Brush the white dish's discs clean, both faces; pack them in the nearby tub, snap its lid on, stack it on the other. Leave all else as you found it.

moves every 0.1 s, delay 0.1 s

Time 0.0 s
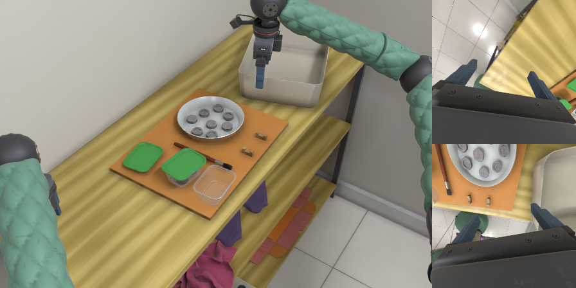C542 R532698540500600500520500598110e646698538 L411705406500600500520500598110e471667295

R501498499 L501498499
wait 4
R501499499
hold
hold
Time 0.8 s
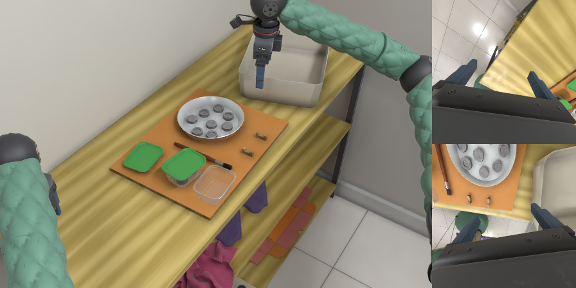C542 R532698540500600500520500598110e646698538 L412704406500600500520500598110e471667295

R501499498500501500500
R501500498
R501500499
R501500499
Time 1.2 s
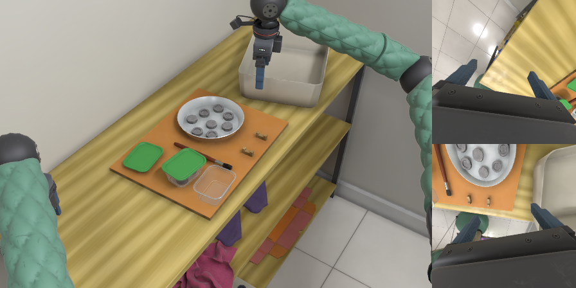C542 R532699540500600500521500598110e646698538 L412704406500600500520500598110e471667295

R501500499499501500500
R501500499
R501500499
R501500499500501500500
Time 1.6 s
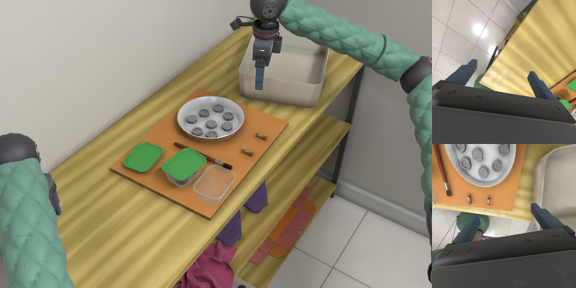C542 R532699540500600499522501598110e646698538 L412704406500600500520500598110e471667295

R501501499499501500500
R500501499
R500501498499501500500
R500501498e496501501 Le500504509
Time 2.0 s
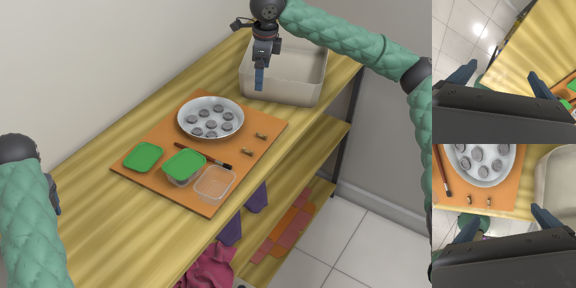C542 R532701540500600497523502597110e646699538 L412704406500600500520500598110e471667295

R501501498
R500502499500501500500
R500503498499501500500
R500503498499501500500
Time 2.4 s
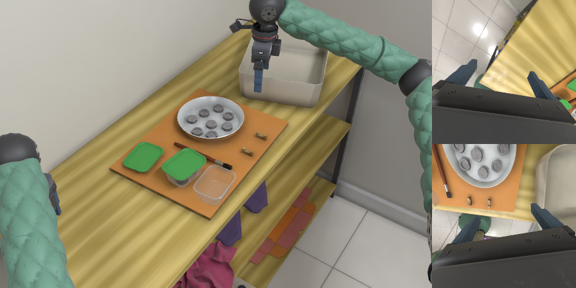C542 R531702540500600497524503597110e645701538 L412704406500600500520500598110e471667295

R500502498499501500500
R499502498e496497501 Le500504509
R499502498499501500500e496497502
R499502497e495497501 L501499498
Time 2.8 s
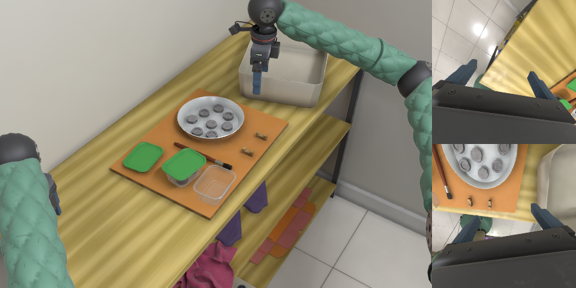C542 R530704540500600495526505597110e644703538 L412704406500600500520500598110e471667295

R499503497499501500500e497496500
R499502497e498494501
R499502497499501500500e498493500
R499505496e497495501
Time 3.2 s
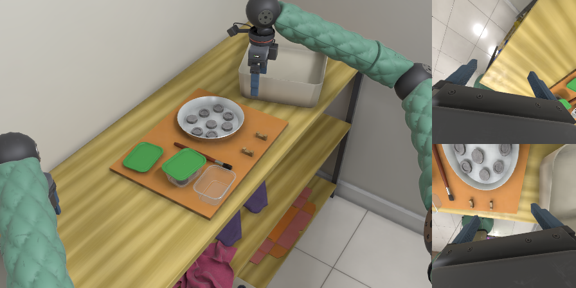C542 R529706539500600494527506596110e643705538 L412705406500600500520500598110e471668295

R499500497e496492501
R500504496499501500500e499496500
R500501496499501499500e498493501
R500503495e495500500
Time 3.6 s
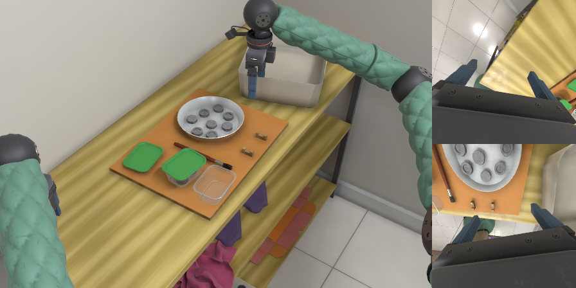C542 R528707538501600493528507596110e641707539 L412704406500600500520500598110e471667295

R498504495499500500500e494498501
R498500496499501500500e496492501
R499504496e505478501
R498499496e498489501
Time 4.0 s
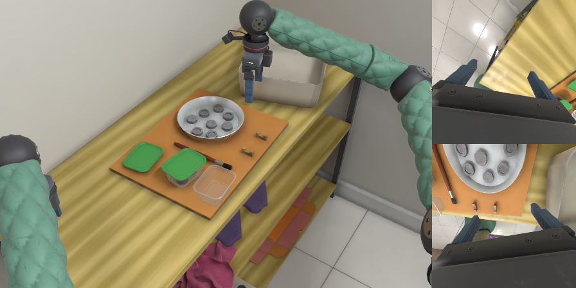C542 R526709537502600491529508595110e642702539 L411705406500600500520500598110e471668295

R498500495e489510501
R496503495499501500500e483523502
R495503495e483518502
R496501495e485514501
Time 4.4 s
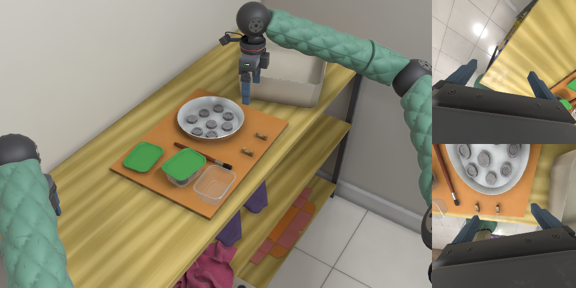C542 R524710535502599490530509595110e640702539 L411705406500600500520500598110e471667295

R496499494500500500500e486511502
R496499494e486510501
R496499494e485510501
R495501495500500499500e486507502
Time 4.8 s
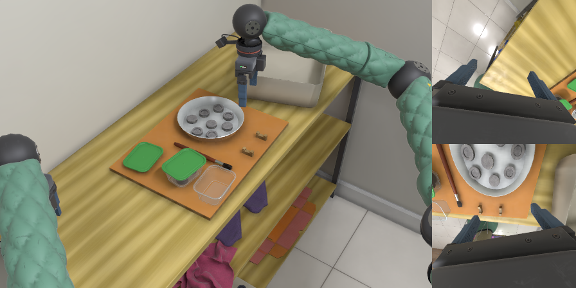C542 R521711533502599490530509595110e638703539 L412704406500600500520500598110e471667295

R495500495e486506501
R495498495e486506501
R495498494500501500500e488504501
R496499495e488503501
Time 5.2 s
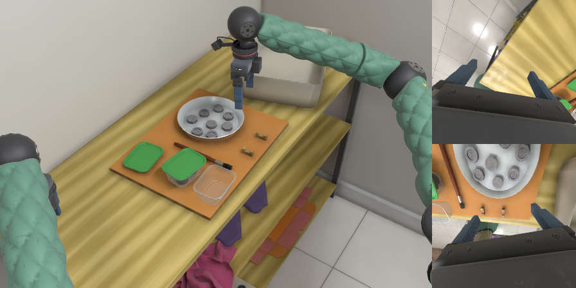C542 R519711532503599490531509595110e635703539 L412705406500600500520500598110e471667295

R496498495e488503501
R496498495500500499500e486503501
R495498495e486502501
R495498495e489501501
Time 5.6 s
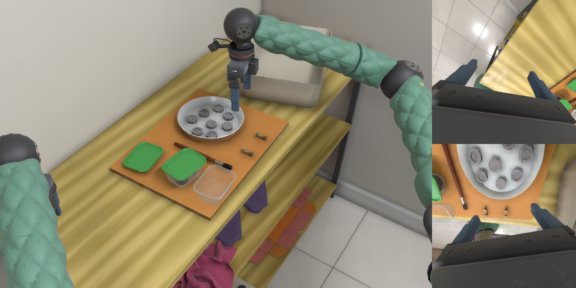C542 R517711530504599490531508595110e632702539 L412705406500600500520500598110e471667295

R496497495501501500500e490500501
R497496495e490500501
R497496495e489500501
R497497496501500500500e489499501
